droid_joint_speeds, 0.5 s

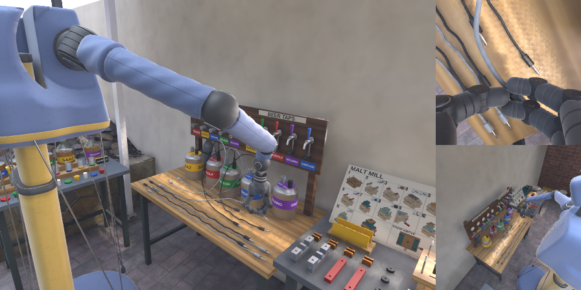R joints 55 61 -85 80 -61 -10 133, 683 -589 125, 1 3 -100, 88 -47 -1, 0, tips 0 -10 160, 15 7 162, -15 2 158. Torso joints 938. Base. Camera -210 -1355 845, 61 73 -31, 77 -63 2

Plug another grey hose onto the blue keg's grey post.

[-0.05, -0.23, -0.20, -0.34, 0.03, -0.28, -0.37, 1.00, 0.000, 0.004, -0.004, 0.000, -0.002, 0.000, 0.000, -0.003, -0.002, 0.000, 0.000, 0.000, 0.000]
